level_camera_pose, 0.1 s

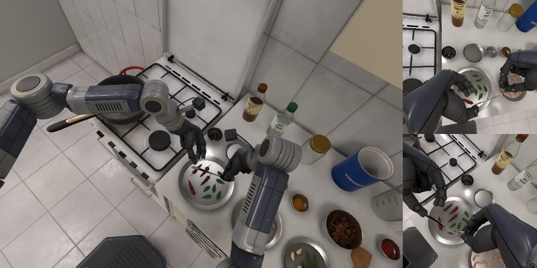R 130 634 221, -40 85 -35, 27 47 84, 0, tips 16 38 123, 23 52 125, 6 51 125, -10 43 56, -22 42 51. L 36 627 272, 27 63 -73, -44 -59 -68, 27, tips 15 -25 124, 24 -68 125, 6 -67 125, -10 -40 66, -21 -39 59. Camera 815, 7 87 49, 100 -8 0
R533658305460585465527547584000t500500500i500500500m500500500r500500500l500500500 L509657318527563427456441432027t500500500i500500500m500500500r500500500l500500500

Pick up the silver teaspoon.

Rt503517493i498489495m499493497
